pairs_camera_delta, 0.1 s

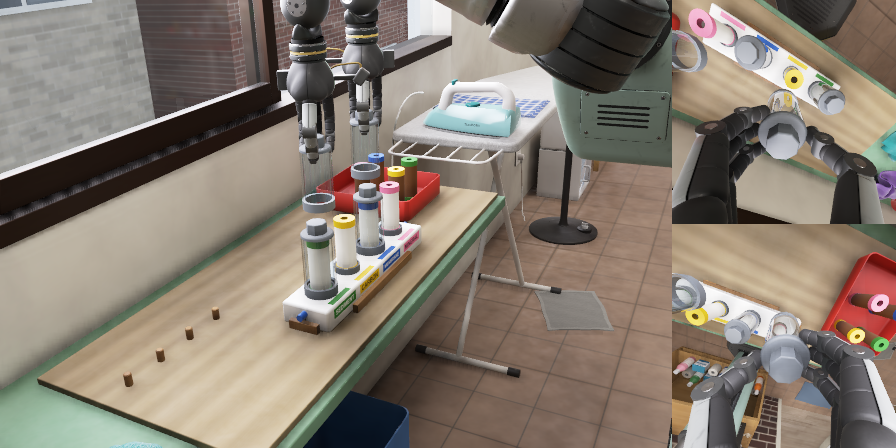R 55 -195 1280, 5 92 39, 8 -39 91, 47, tips 0 -31 144, 23 26 146, 0 33 147, -23 23 146. L -36 -129 1137, 5 92 39, -8 40 -91, 48, tips 0 32 144, 23 -25 146, 0 -34 147, -23 -24 146. Base. Camera 1424, -6 -92 -39

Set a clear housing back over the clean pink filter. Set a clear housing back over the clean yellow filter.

R: position x=+34 y=+6 z=-17 rotation rx=-0.6 ry=-9.2 rz=-3.9 grip=-14 thumb thumb_x=+0 thumb_y=+33 thumb_z=-14 index index_x=+0 index_y=-19 index_z=-6 middle middle_x=+0 middle_y=-29 middle_z=-8 ring ring_x=+0 ring_y=-14 ring_z=-5 | L: position x=+35 y=+6 z=-18 rotation rx=-0.5 ry=-9.2 rz=-3.9 grip=-14 thumb thumb_x=+0 thumb_y=-35 thumb_z=-15 index index_x=+0 index_y=+18 index_z=-6 middle middle_x=+0 middle_y=+28 middle_z=-7 ring ring_x=+0 ring_y=+19 ring_z=-6 | base forward=+0 left=+0 turn_left=+0.0
